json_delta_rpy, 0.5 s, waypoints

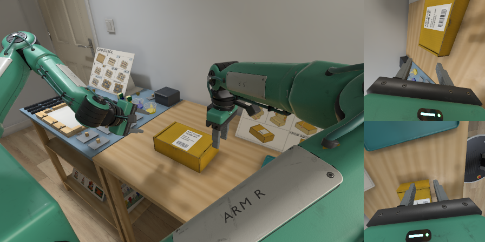R 582 -178 183, 1 -1 -100, -100 1 -1, 45. L 527 111 178, 81 -2 -58, -58 0 -81, 60. Base. Camera 118 -372 562, 68 50 -53, 58 -81 -2

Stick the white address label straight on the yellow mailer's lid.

{"right": {"position": {"x": -16.2, "y": -60.7, "z": 8.4}, "rotation": {"roll": -0.4, "pitch": 0.4, "yaw": -0.1}}, "left": {"position": {"x": 0.7, "y": -0.9, "z": -0.1}, "rotation": {"roll": 0.0, "pitch": 0.0, "yaw": 0.1}}}
